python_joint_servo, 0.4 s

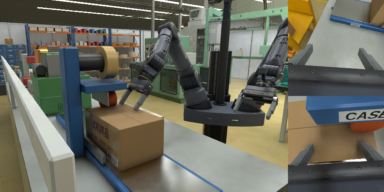R joints 14 22 -2 94 -65 34 68, 559 -462 198, 47 -44 -76, -68 -73 0, 108. L joints -16 30 1 108 -18 -1 -8, 569 27 194, 65 -44 -62, -57 -82 0, 110. Torso joints 539. Camera 1423 -225 431, -96 -19 -21, -19 98 0
right.servo_j([0.252, 0.386, -0.034, 1.637, -1.137, 0.594, 1.195])
right.gripper.move(0.108)
left.servo_j([-0.271, 0.526, 0.017, 1.884, -0.317, -0.018, -0.140])
left.gripper.move(0.110)
torso.move(0.539)

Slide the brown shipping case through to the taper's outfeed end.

right.servo_j([0.426, 0.307, -0.064, 1.718, -1.036, 0.476, 1.032])
right.gripper.move(0.110)
left.servo_j([-0.281, 0.525, 0.010, 1.881, -0.314, -0.014, -0.138])
torso.move(0.538)
